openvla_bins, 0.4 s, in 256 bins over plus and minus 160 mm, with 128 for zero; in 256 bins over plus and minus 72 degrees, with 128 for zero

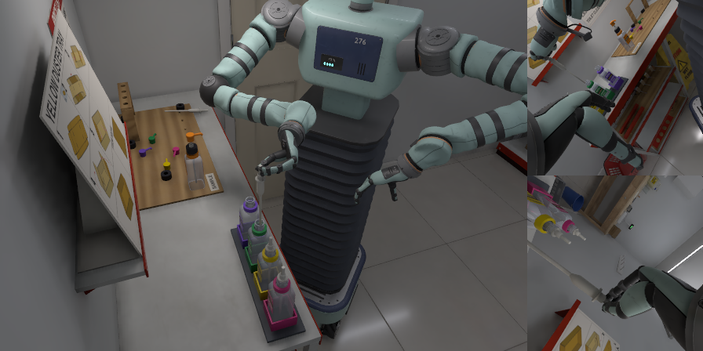R 0 -12 849, -82 43 -36, 55 46 -69, 3, tips 13 29 105, 18 44 106, 3 46 105. L 294 60 1008, -1 76 65, 100 -1 4, 81, tips 13 10 103, 18 -89 104, 3 -90 105. Base. Camera 879, 1 -76 -65

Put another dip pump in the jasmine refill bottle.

128 164 159 128 128 128 0 128 128 128 128 128 128 128 128 128 128 128 128 128 128 128 255 128 128 128 128 128 128 128 128 128 128 128 128
